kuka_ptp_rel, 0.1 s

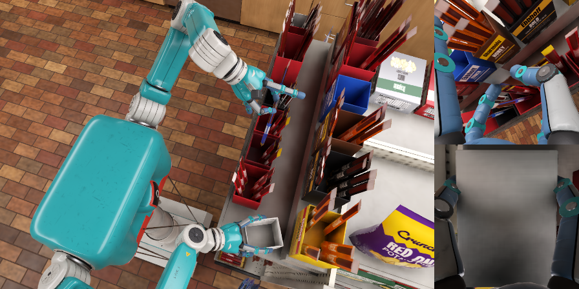R joints 121 42 -102 121 44 -55 61, 484 7 69, 78 38 -51, 1 79 61, 112, tips 0 -63 125, 62 0 125, 0 62 125, -63 0 125. L joints 146 83 -90 105 -79 87 -37, 420 286 346, 76 1 -65, 1 -100 0, 20, tips 0 15 122, 84 0 118, 0 -18 122, -84 0 118. Torso joints 667. Camera 412 -115 974, -13 37 -92, 95 32 -1

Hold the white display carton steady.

R: PTP_REL {A1 -0.77, A2 1.92, A3 -0.26, A4 0.35, A5 -1.14, A6 3.80, A7 -2.40}
R: GRIP(96.1)
L: PTP_REL {A1 1.65, A2 -0.41, A3 1.38, A4 -0.39, A5 1.58, A6 2.44, A7 0.52}
L: GRIP(5.0)
